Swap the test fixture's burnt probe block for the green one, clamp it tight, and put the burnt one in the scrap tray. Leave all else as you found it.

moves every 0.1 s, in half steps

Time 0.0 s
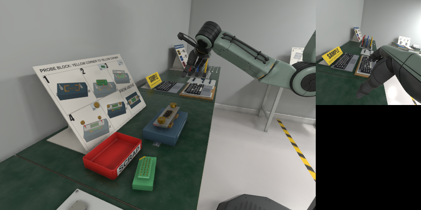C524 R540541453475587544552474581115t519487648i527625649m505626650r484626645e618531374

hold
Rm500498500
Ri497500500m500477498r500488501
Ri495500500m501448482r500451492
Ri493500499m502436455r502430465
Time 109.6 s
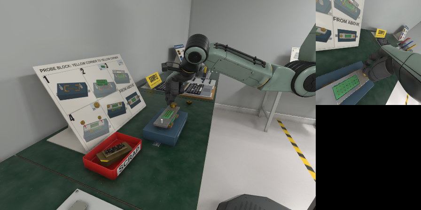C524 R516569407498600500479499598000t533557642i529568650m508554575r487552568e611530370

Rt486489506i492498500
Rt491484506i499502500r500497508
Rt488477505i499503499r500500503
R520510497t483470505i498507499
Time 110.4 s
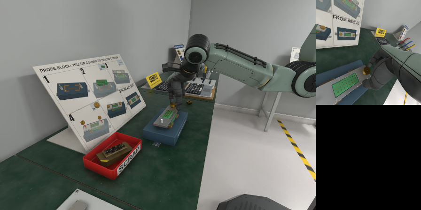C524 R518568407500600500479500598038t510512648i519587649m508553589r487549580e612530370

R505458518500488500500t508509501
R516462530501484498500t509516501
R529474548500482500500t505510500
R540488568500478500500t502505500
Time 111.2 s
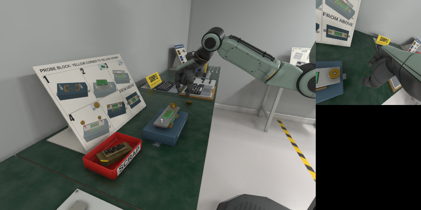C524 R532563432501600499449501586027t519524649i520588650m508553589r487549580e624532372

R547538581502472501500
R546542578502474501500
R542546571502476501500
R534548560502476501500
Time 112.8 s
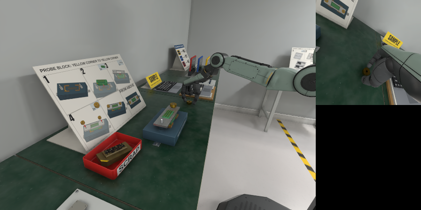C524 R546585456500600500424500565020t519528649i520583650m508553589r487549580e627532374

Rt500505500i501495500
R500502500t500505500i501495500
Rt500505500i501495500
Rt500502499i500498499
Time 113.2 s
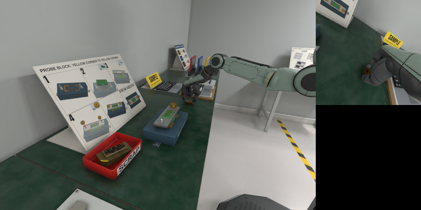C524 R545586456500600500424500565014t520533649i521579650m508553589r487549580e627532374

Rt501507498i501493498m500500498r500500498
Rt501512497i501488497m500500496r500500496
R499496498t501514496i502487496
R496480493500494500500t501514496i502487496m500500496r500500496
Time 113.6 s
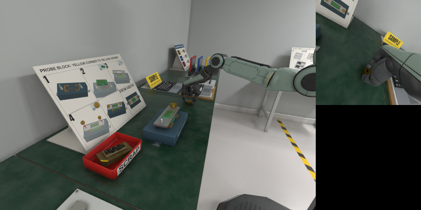C524 R545586455500600500424500565012t520534648i521577650m508553586r487549576e627532374

R492462483500488500500m500500496r500500497
R483452466500480500500i502487497m500500496r500500497
R474450446500474500500m500500496r500500497
R466452432500470500500
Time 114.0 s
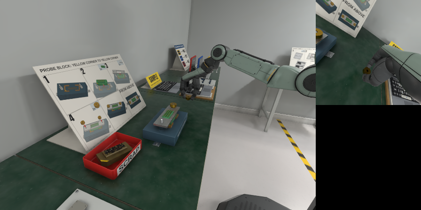C524 R541575447500600501414500552011t520535648i521578650m508553580r487549572e627532373

R461456422498468499500i502486496m500500496r500501497
R458460417498466499500
R456462416498466501500m500501497r500501497
R457466414498466501500
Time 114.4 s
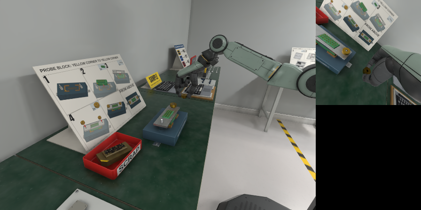C524 R531566429500600501404500529012t520535648i521578650m508554577r487550569e627532373

R457468412498464499500t500513497r500501498
R457470414498464499500
R455474414498466501500
R455476412498466501500
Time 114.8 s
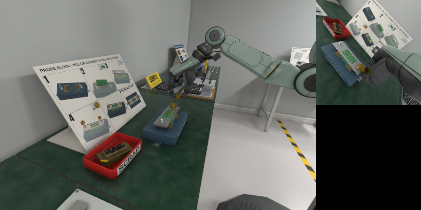C524 R522560409500600501400500503012t520534648i521578650m508554576r487551568e623532373

R456478410498466499500
R454482409498466499500
R454488409498466499500
R453494411498466501500
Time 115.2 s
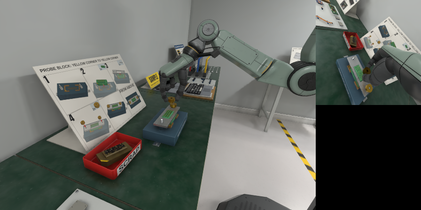C524 R512557390501600501403501477012t520534648i521578650m508554576r487551568e616531374

R457502412498466501500
R463514422498470501500
R468524438498476501500
R482532463498482499500
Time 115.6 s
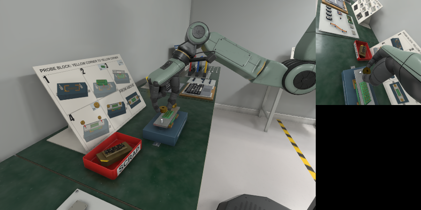C524 R504561375500600501410501457012t520535648i521578650m508554576r487551568e609530374

R491532483498488501500
R497522495498494501500
R500510500
hold
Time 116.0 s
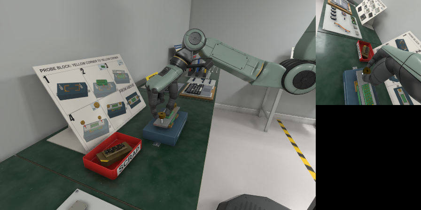C524 R503565373500600500411500453012t520534648i521578650m508554576r487551568e609530374

hold
hold
R500500500499498502500
R501502502499498504500
R503506503497500503500
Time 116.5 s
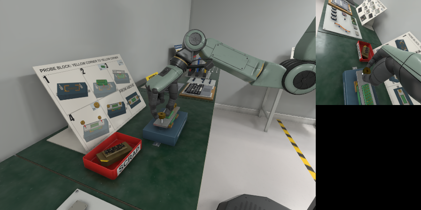C524 R503565373499600500412499453012t520534648i521578650m508554576r487551568e609530374

R502508501
R500510500
R500512500
R500512500
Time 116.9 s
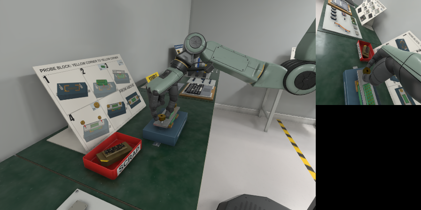C524 R503567374498600499412498453012t520534648i521578650m508554576r487551568e610530374

R500510500500506500500
R500504500500528500500
R500500500500550500500
R500500500500560500500
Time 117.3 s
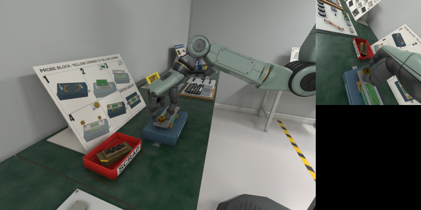C524 R503569374498600499404498472012t520534648i521577650m508554576r487551568e614531372

R500500500499544502500
R500500500
hold
hold
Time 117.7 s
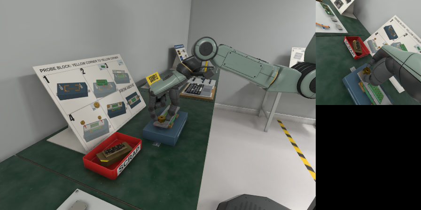C524 R503569374498600499400497491012t519534648i521577650m508554576r487551568e617531370

R504502499502500499500t502509498i501491498r500501500
R511506499503500497500t500502500i500498500r500501500
R517506499t500499500i500499500r500499500
R524504503t500498500i500499499r500499500
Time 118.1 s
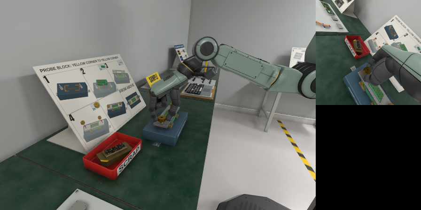C524 R505569373498600500400498491013t519535648i520582651m508554576r487551568e618531370

R528506519t500497500
R528506531t500497500i501494499
R531506530t500495500i501492498
R536506521t500493500i501493498m500499505r500499504
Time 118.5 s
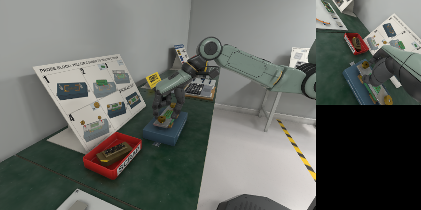C524 R509569378498600500400498491021t519531648i519590651m508554576r487550568e622532370

R536504504501498496500t500490500i501498498m500498508r500499506
R533500489m500498509r500497508
R524500476i501502500m499500507r500499507
R516500467i501502500m499501505r500500506
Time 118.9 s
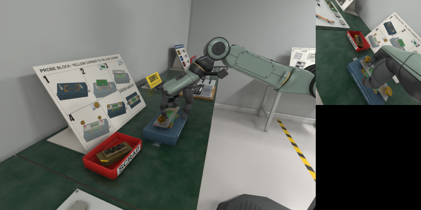C524 R516569378499600501400499491028t519522648i520586649m508552586r487548576e628532369

R505502462m500500503
R495502461i500506501m500500502
R484504468t501500501i500508502
R477504481i500508502
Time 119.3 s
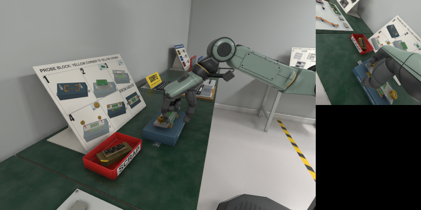C524 R516569370499600501400499490029t519522648i520587649m508552589r487549579e629532369

R475502495i499507501
R474500509i499506500
R479498523i498504500
R484498533
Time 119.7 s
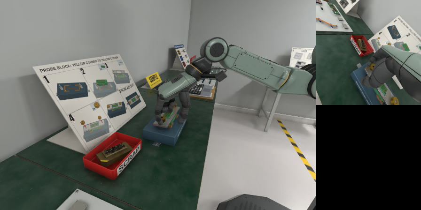C524 R511569370500600500401500489032t519522649i522594650m508552589r487549579e623532369

R494500542i497500500
R506502543i497495499
R518502532i499490499
R523500519i500489499
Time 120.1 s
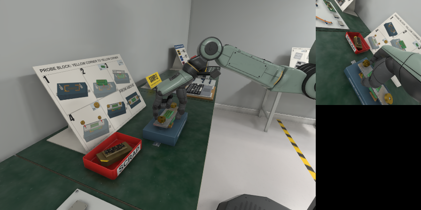C524 R511569379500600500401500490034t520522649i518597650m508552589r487549579e623532370

R526500504i501491500
R526500491i501492500
R523500478
R518502468
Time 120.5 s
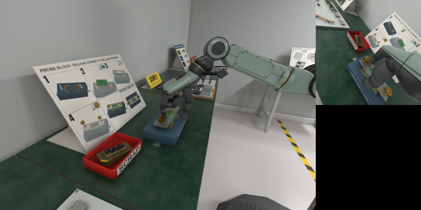C524 R516569378499600501400499491029t520522649i519588650m508552589r487549579e628532369

R506502460
R495502459i500502500
R484504470i500504500
R478502483i500505500
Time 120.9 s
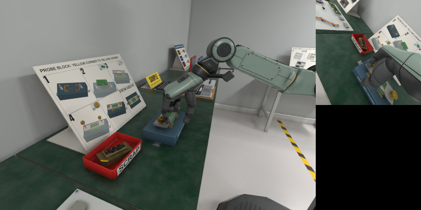C524 R515569370500600501400500490028t520522649i520586649m508552589r487549579e628532369

R476500495i499505500
R476498510i499506501
R479498523i499506501
R482500534i498508501
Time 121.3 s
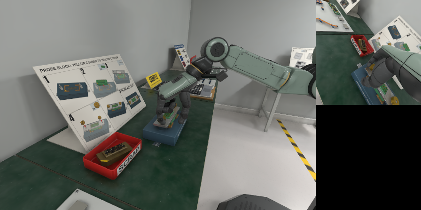C524 R511569370500600500401500489028t520522649i522586650m508552589r487549579e624532369

R489500545i496509500
R502500551500504500500
R517500541i497494499
R527500521i499491500
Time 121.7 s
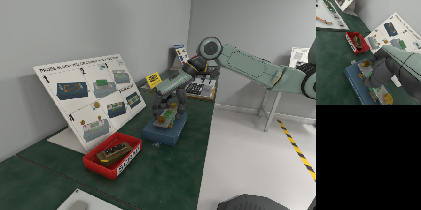C524 R511569379500600500401500490033t520522649i518597650m508552589r487549579e623532370

R529500502i500493500
R524500490
R519502477i500494500
R516502467
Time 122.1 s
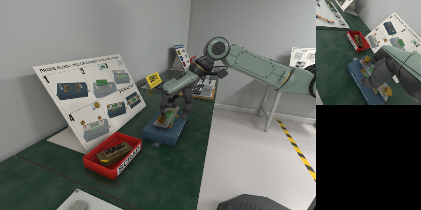C524 R516569378499600500400499491030t520522649i519589650m508552589r487549579e628532369

R506502460
R495502461i500503500
R484502468i500505500
R476502482i500506500
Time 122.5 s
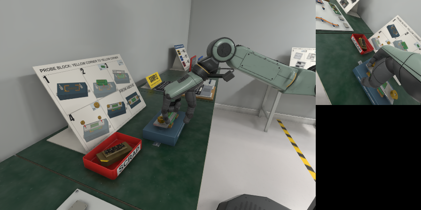C524 R516569370500600501400500491029t520522649i520588650m508552589r487549579e629532369

R476500497
R476498510
R479498523
R482500534i498504500
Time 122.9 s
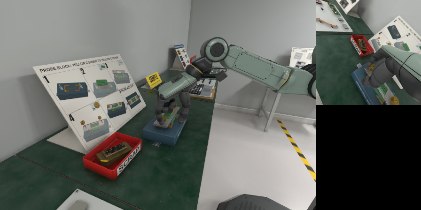C524 R511569370500600500401500489029t520522649i522589650m508552589r487549579e623532369

R491500543
R504500551i497501500
R517500541i497493500
R526500524i499490500
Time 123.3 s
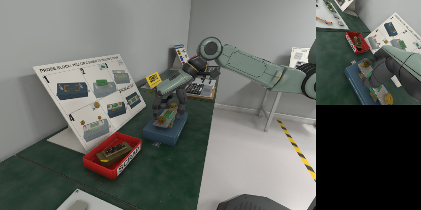C524 R510569379500600500401500490034t520522649i519599650m508552589r487549579e623532370

R529500502i499490500
R526500489i500494500
R519500478
R514502467i500496499
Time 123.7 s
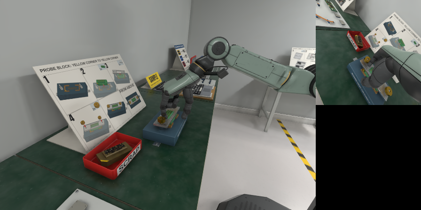C524 R516569378499600500400499491029t520522649i519589650m508552589r487549579e628532369

R506502460
R495502461i500503500
R484502470i499505500
R478502483i500504500
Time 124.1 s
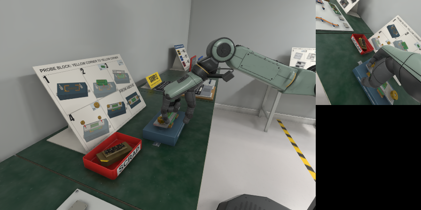C524 R515569370500600501400500490029t520522649i520587649m508552589r487549579e628532369

R478500498i500504500
R476498512i500504501
R479498523i499504501
R483498530
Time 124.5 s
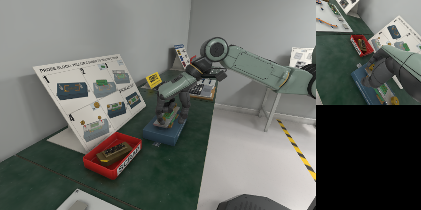C524 R511569370500600500401500489028t520522649i522586650m508552589r487549579e623532369

R487500530i497508501
R494500527i495507500
hold
Ri497494499
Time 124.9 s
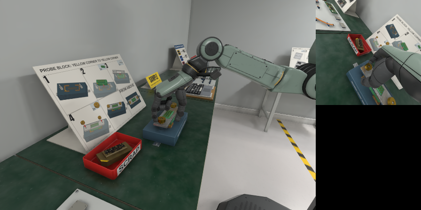C524 R509569374500600500401500490035t520522649i519600650m508552589r487549579e622532370

R505500497i499492499
Ri500490499
R504500501i500488499
R507500512i501487499
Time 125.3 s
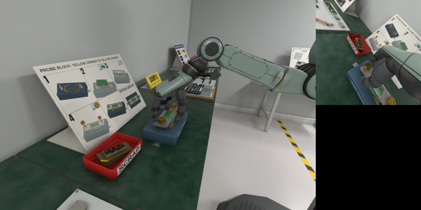C524 R509569374500600500400500490035t520522649i518599650m508552589r487549579e622532370

R511500526i501486499
R519500528i501484499
R527500522i502484499
R529500507i502486499
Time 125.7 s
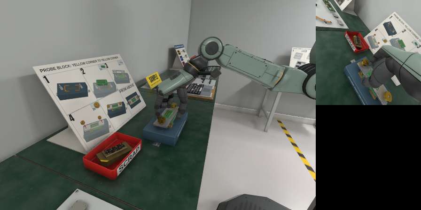C524 R512569380500600500400500491030t520522649i519589650m508552589r487549579e624532370

R529500492i501491499
R523500480i500501500
R515502471i499507501
R505502468i499508501
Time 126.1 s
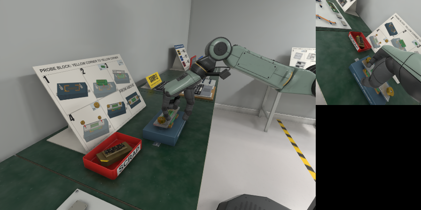C524 R517569375500600500400500490027t520522649i520584649m508552589r487549579e629532369

R498500466i499507501
R488500471i500508501
R479502479i500508501
R473500494i499508500
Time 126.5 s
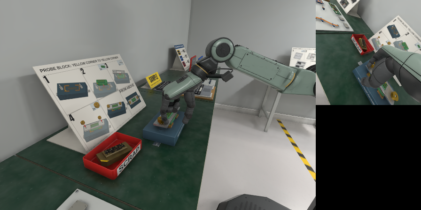C524 R515569369500600500400500490030t520522649i520589650m508552589r487549579e628532369

R472500509
R477500522
R483498535i498505500
R491498543
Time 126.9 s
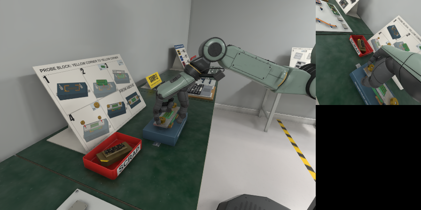C524 R510569372500600500401500489034t520522649i521598650m508552589r487549579e622532370

R503500545i497496500
R517502534i498492500
R525500522i500490500
R527500506i501492499
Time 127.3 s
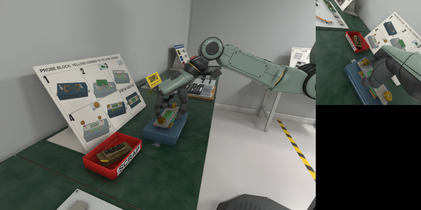C524 R512569379500600500400500490033t520522649i518596650m508552589r487549579e624532370

R525500493i501492499
R521500479
R515502469
R506502464
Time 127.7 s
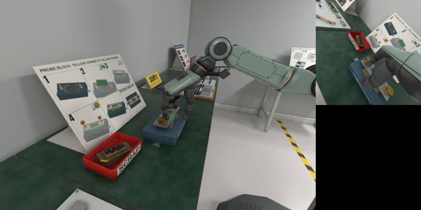C524 R517569376499600500400499491028t520522649i520586649m508552589r487549579e629532369

R496502463i500502501
R486502469i500504501
R479502479
R480500490i499504500
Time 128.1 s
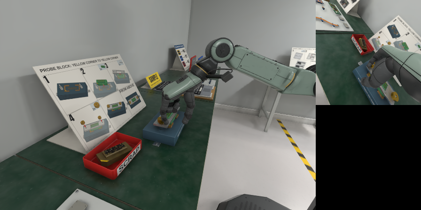C524 R515570369500600500400500490029t520522649i520587650m508552589r487549579e628532369

R482498499
R482496497i499505500
R483492489
R485484494
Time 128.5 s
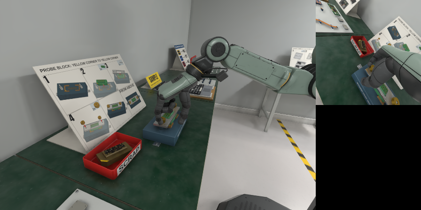C524 R511569368500600500400500490031t520522649i519592650m508552589r487549579e624532369

R486478504i500499500
R475484522500486500500
R460496536500470500500
R468502530500452500500i500499500
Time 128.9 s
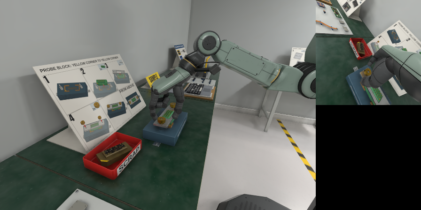C524 R505566372500600500402500479031t520522649i519592650m508552589r487549579e616531371

R486502511500438500500
R498498501500432500500
R502498501500428500500
R502498501498442499500
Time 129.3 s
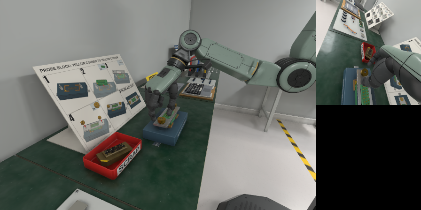C524 R503566373499600501425500434031t520522649i519591650m508552589r487549579e604528376

R500500500498472499500
hold
hold
hold
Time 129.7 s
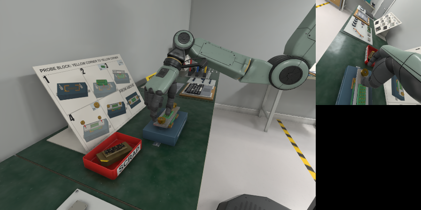C524 R503566373499600500433499425031t520522649i519591650m508552589r487549579e601527377

hold
R498506499t500503499i500498500
R500512500501500498500t500506499i500495500
R501514498t500505500
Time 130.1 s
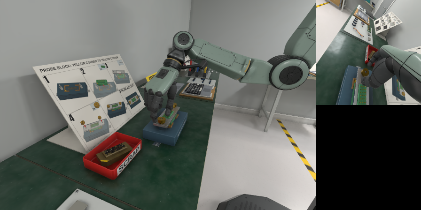C524 R503567373500600500433500425027t520525648i520590650m508552589r487549579e601527377

R501514498i500495500
R501512498t500503500i500495500
R500508500t499504500i500495500
Rt499504500i500495500
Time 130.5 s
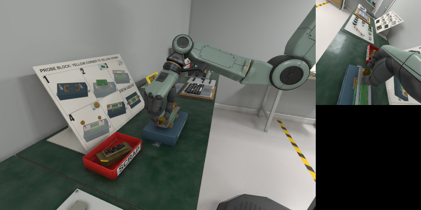C524 R503570373500600500433500425020t520529649i520584650m508552589r487549579e601527377

Rt500504500i501495500
Rt500504500i500495500
Rt500504500i500495500
Rt500504500i500495500
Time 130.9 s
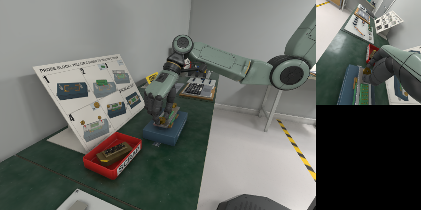C524 R503570373500600500433500425013t519533649i520579650m508552589r487549579e601527377

Rt500501500i500499500
Rt501510497i502490497m500500499r500500499
Rt502520493i503480493m500500496r500500496
R500500500500504500500t503528490i505473490
R500500500500528500500m500500496r500500496
